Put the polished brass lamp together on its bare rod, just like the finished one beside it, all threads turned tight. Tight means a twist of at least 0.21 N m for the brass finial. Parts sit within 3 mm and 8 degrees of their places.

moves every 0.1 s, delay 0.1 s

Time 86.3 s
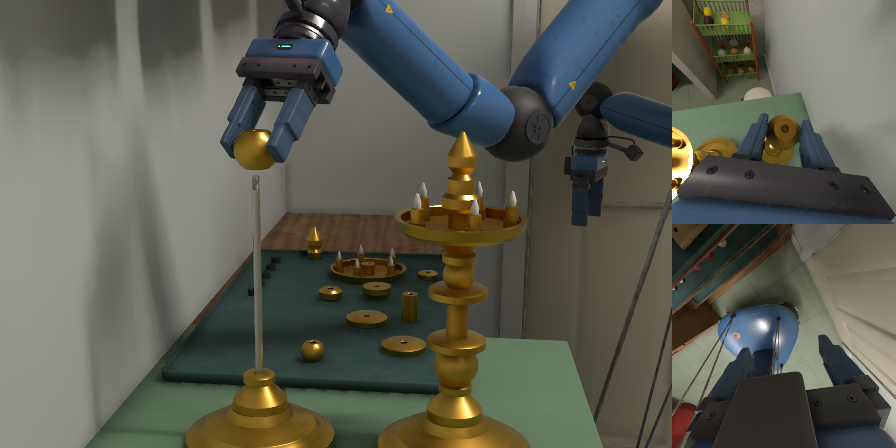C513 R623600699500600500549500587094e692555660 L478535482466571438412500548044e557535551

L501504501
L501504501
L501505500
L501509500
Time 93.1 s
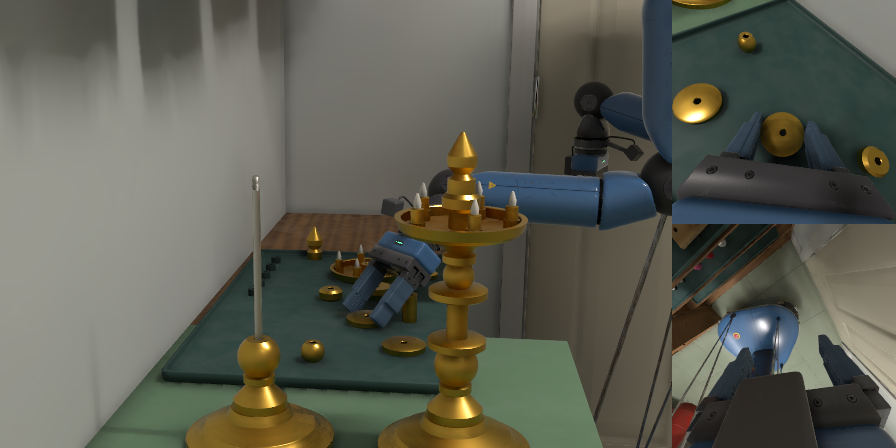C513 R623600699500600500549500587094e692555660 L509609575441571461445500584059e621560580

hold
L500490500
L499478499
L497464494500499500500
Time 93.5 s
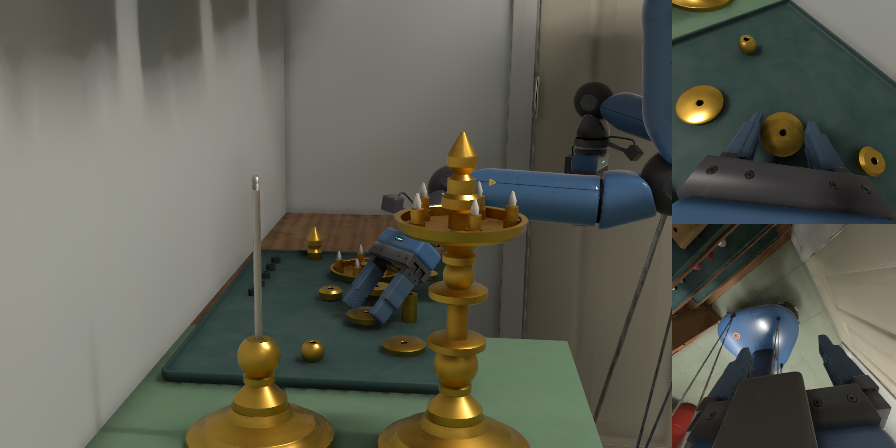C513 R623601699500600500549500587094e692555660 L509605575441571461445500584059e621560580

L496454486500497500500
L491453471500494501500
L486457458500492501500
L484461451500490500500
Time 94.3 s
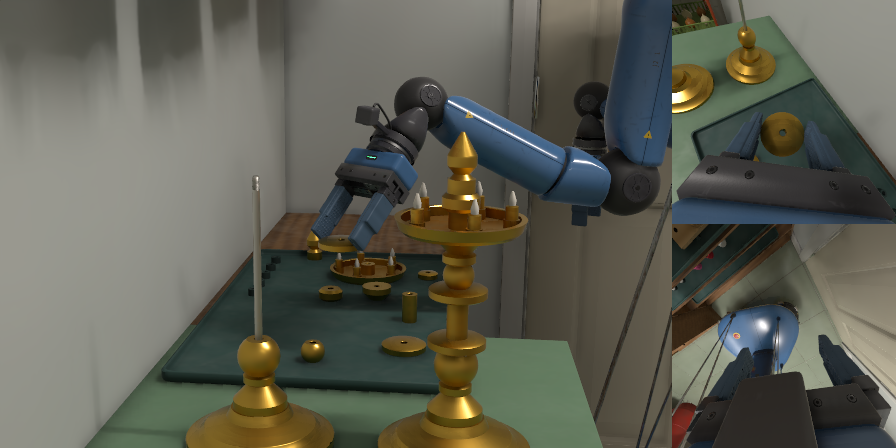C513 R623600699500600500549500587094e692555660 L499571543451571449428500569059e604560581

L484462449499488500500
L484462449499488500500
L484462449499488501500
L484462449500489501500
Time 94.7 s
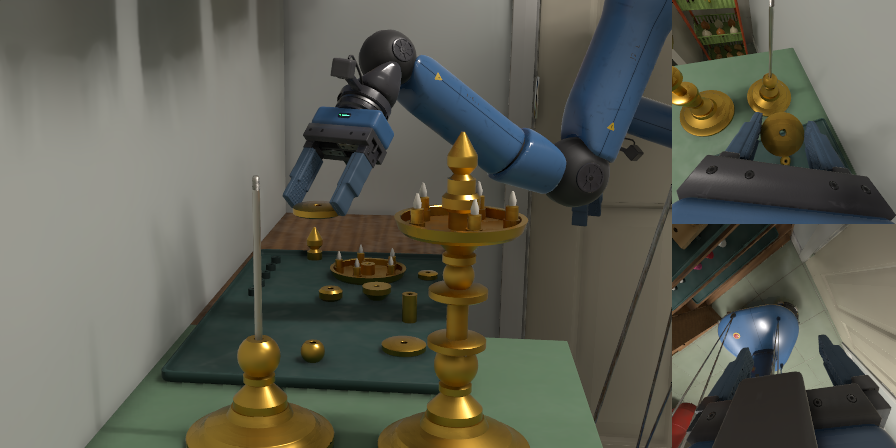C513 R623600699500600500549500587094e692555660 L492555520461571441417500555059e583555574

L484463451500490500500
L486465455499492500500
L488470461499494500500
L491478472500496500500
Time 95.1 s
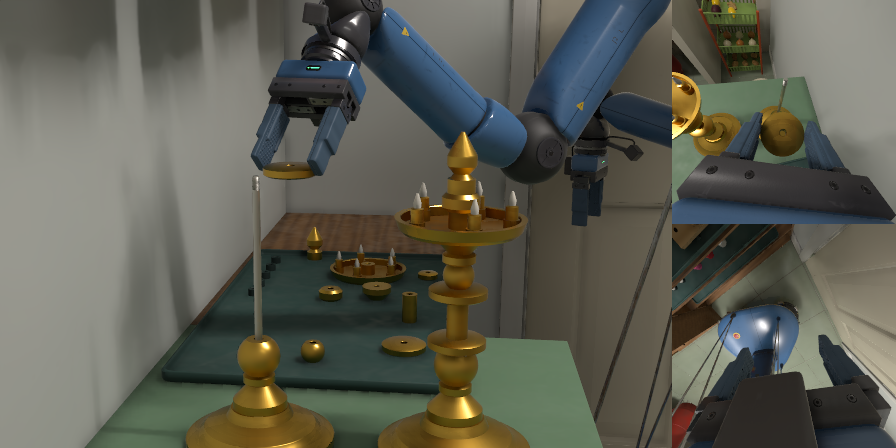C513 R623600699500600500549500587094e692555660 L485540499470571436410500543059e565545563

L494485483500497501500
L498492493
L500497499
hold
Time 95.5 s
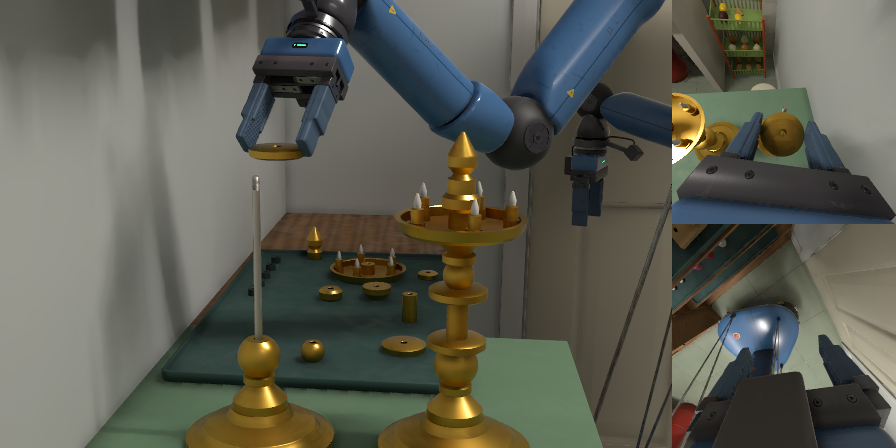C513 R623600699500600500549500587094e692555660 L483535492472571435408500540059e559539557

hold
hold
L495499490
L491499480
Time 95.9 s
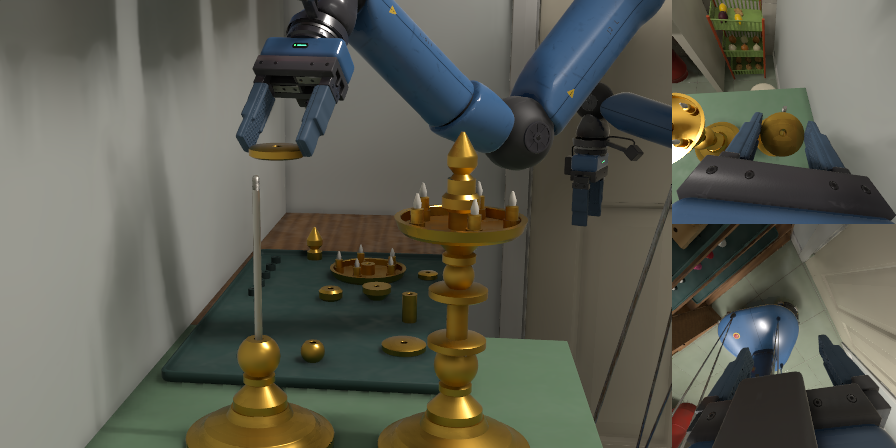C513 R623601699500600500549500587094e692555660 L482535491472571435408500540059e559538557

L490500477
L492502480
L494503487
L497504494
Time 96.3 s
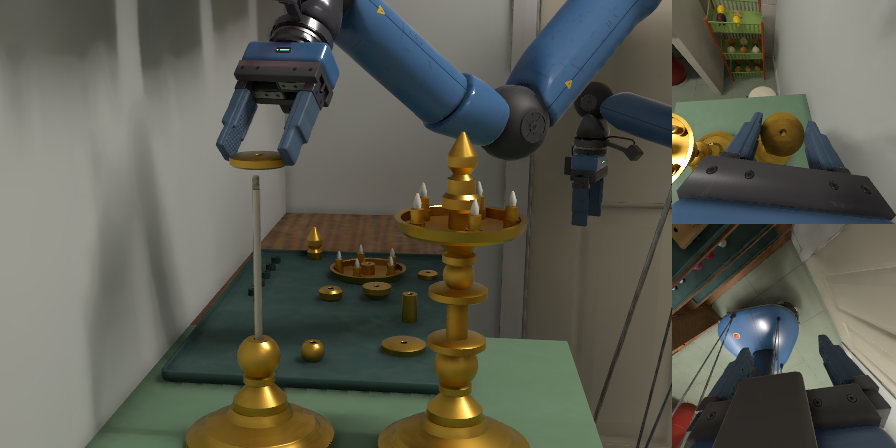C513 R623600699500600500549500587094e692555660 L478536482472571435408500540059e556535552

L500505499
L501504500
L501504500
L501506500
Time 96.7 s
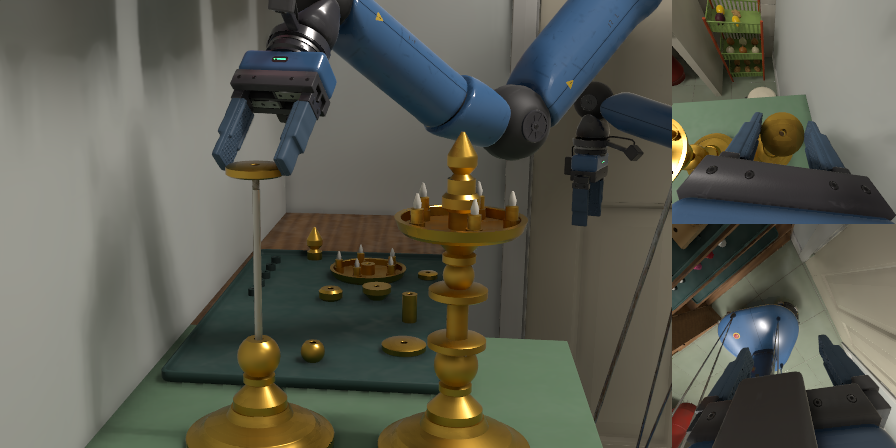C513 R623601699500600500549500587094e692555660 L478539481472571435408500540059e557535552

L501510501
L500515501
L500523501
L501531501
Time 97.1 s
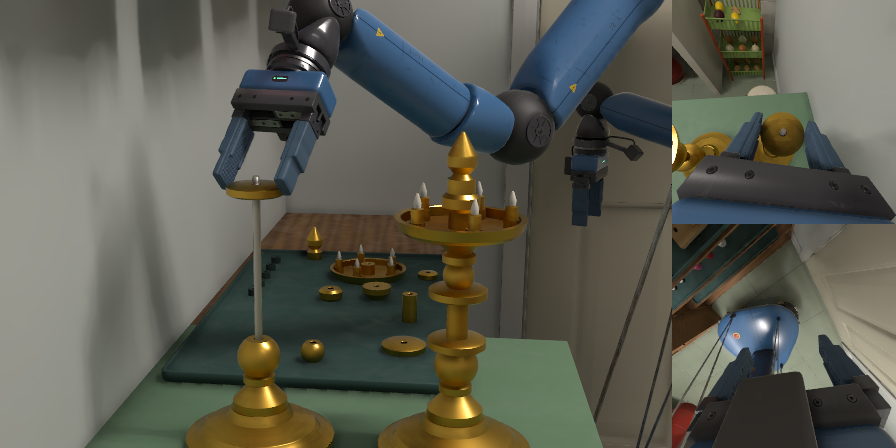C513 R623600699500600500549500587094e692555660 L478546481472571435408500540059e559538554

L500539500
L500544500
L501546500
L501544501
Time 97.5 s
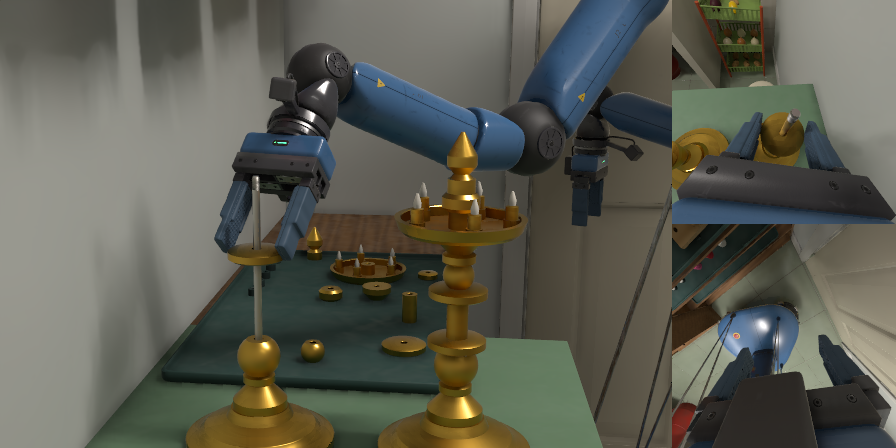C513 R623600699500600500549500587094e692555660 L478565481472571435408500540059e564542556

L500537501
L501531501
L501521501
L500514501500500500515
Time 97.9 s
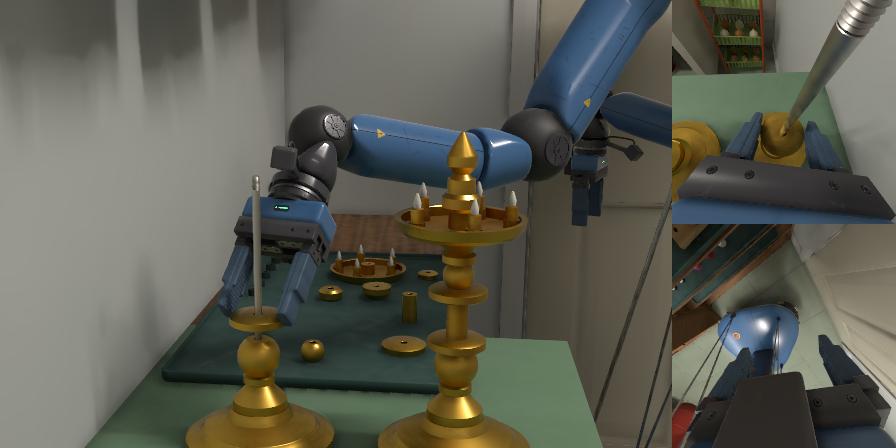C513 R623600699500600500549500587094e692555660 L478580481472571435408500540059e565543557

L500507500
hold
hold
hold
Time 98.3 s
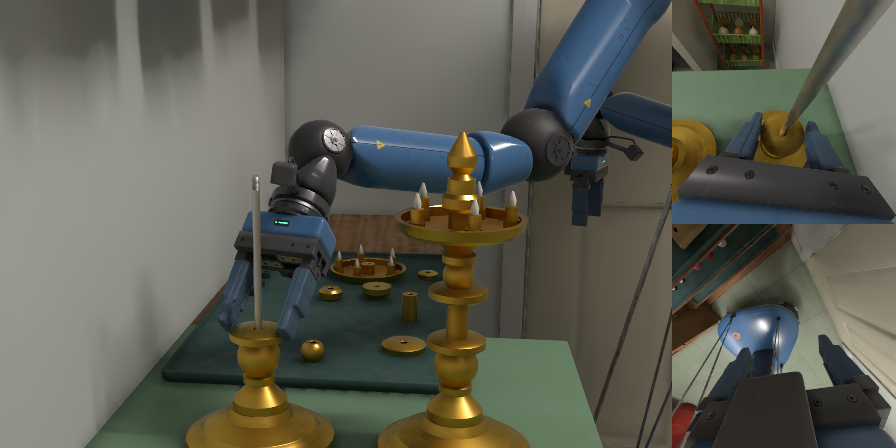C513 R623600699500600500549500587094e692555660 L478582481472571435408500540073e565543557

hold
hold
hold
L504497508
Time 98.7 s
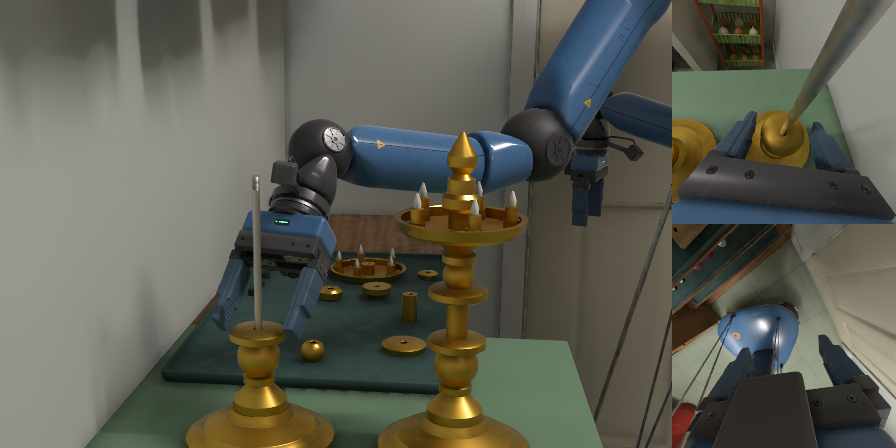C513 R623601699500600500549500587094e692555660 L478582481472571435408500540074e565543557

L508494518
L513492529500501500500
L518491538500502500468
L522496547500504500500
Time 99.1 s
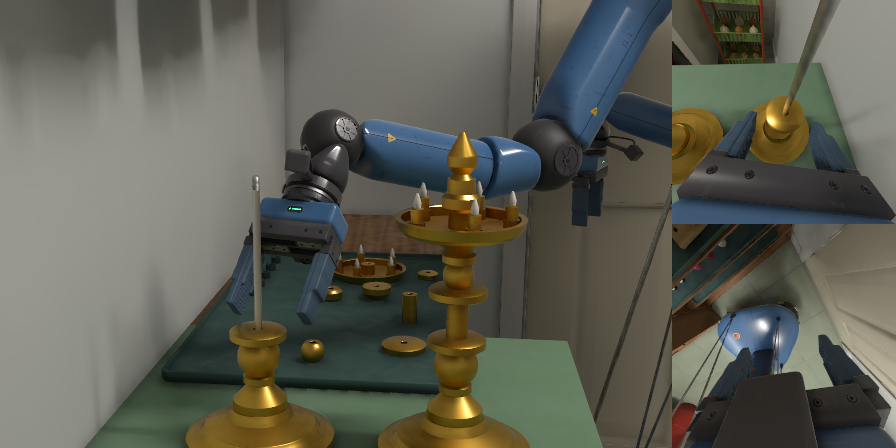C513 R623601699500600500549500587094e692555660 L484578493471571436409500541074e573549564

L525502552500505500500
L527508553500507500500
L527512552500508499500
L527515553500508499500
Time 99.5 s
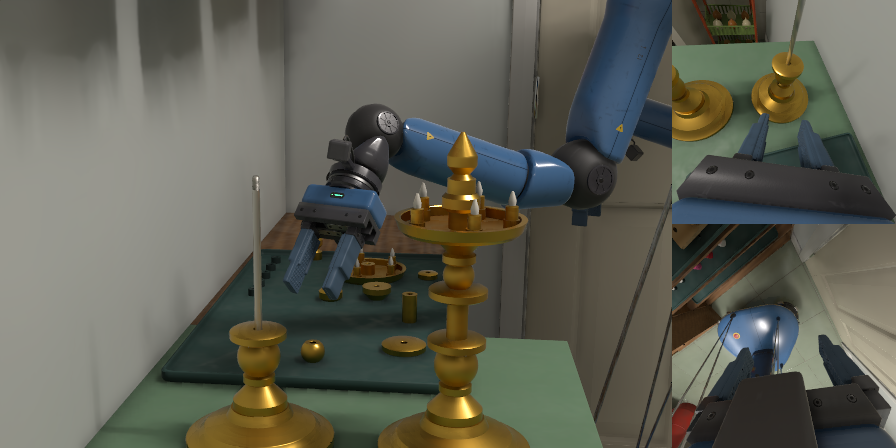C513 R623601699500600500549500587094e692555660 L493580513465571438413500549042e585556573

L526515553500508500500
L526515553500509500500
L527515553500509500500
L527514553500509500500
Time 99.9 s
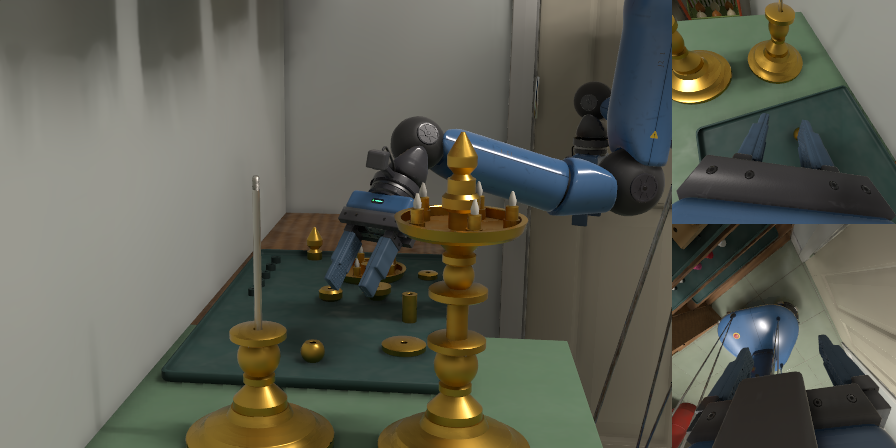C513 R623601699500600500549500587094e692555660 L506587540457570444421500561042e610560582

L527514553500509500500
L527515553500508500500
L526515552501507500500
L523513546501506500500
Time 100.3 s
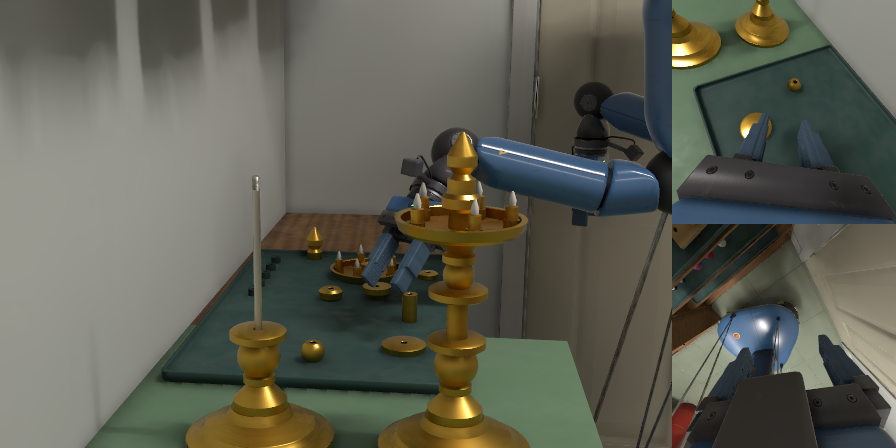C513 R623601699500600500549500587094e692555660 L517593560451570448428500569042e623559581

L519511539500505500500
L514509528500504499500
L509506518
L504503509501501500500
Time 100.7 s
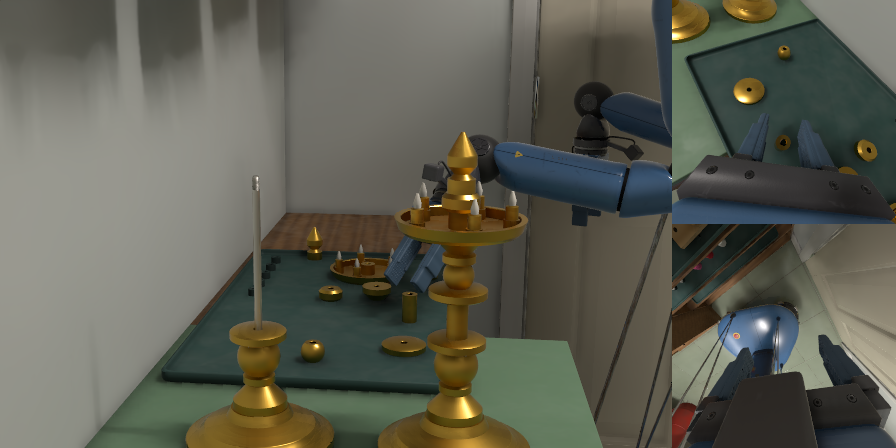C513 R623600699500600500549500587094e692555660 L525597576448570452432501574042e629558575

hold
hold
L500500500
L500502501
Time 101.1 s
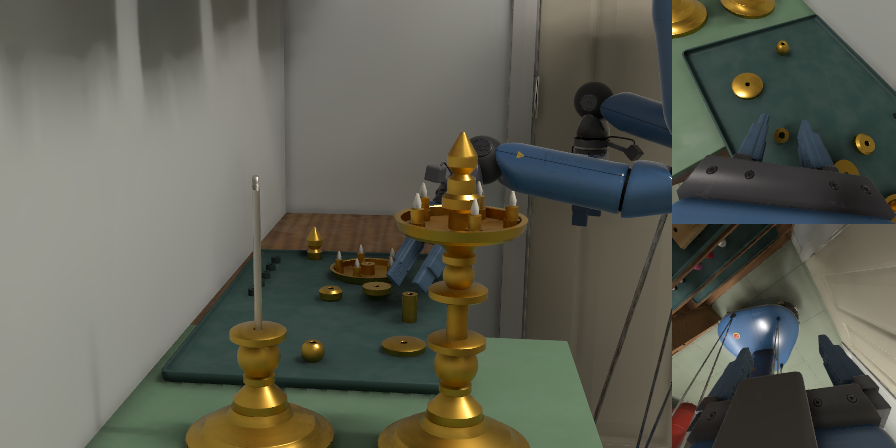C513 R623600699500600500549500587094e692555660 L525597576448571452433500574042e630558575

L500510501
L500519500
L500521500
L501518500
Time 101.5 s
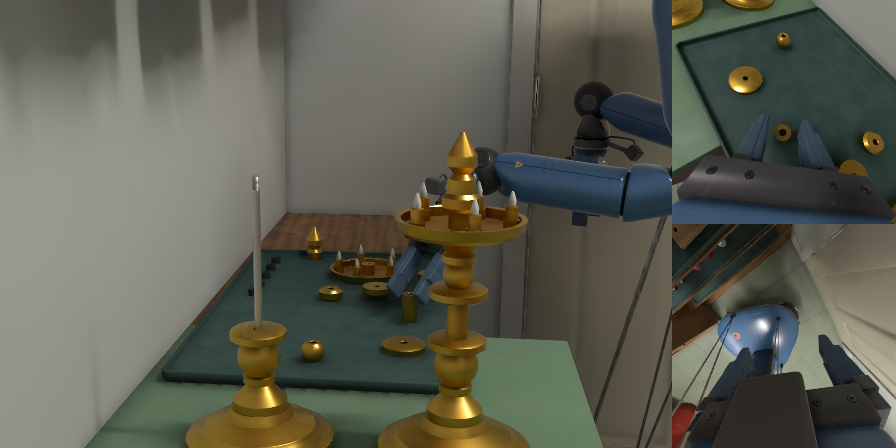C513 R623601699500600500549500587094e692555660 L525603576448571452433500574042e630558575

L501510500
hold
L500500500
L500500500500500500468
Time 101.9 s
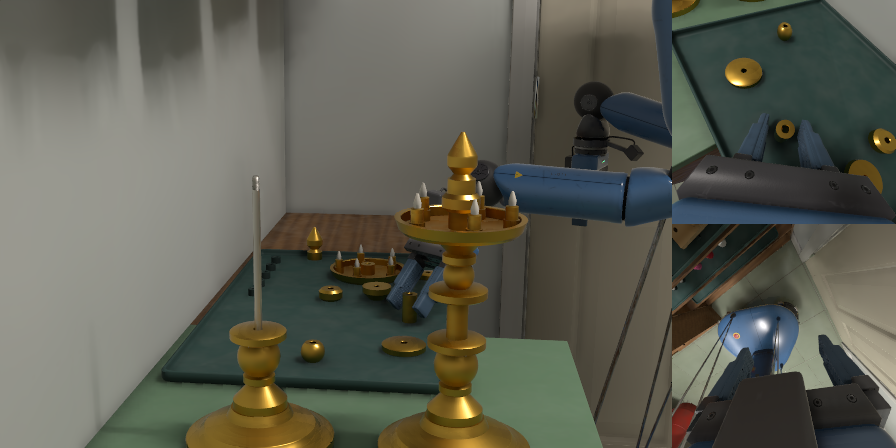C513 R623600699500600500549500587094e692555660 L525607577448571452433500574042e630558575

hold
L500501500
hold
hold
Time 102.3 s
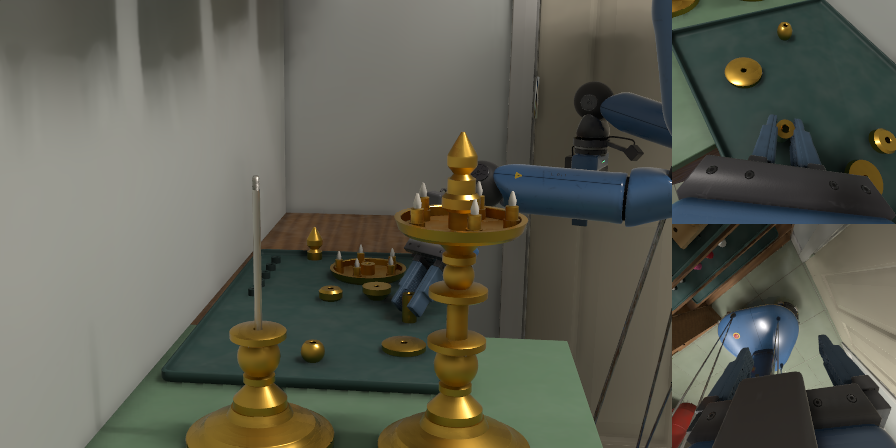C513 R623600699500600500549500587094e692555660 L525607577447571452433500574022e630558575

hold
hold
hold
L500490500
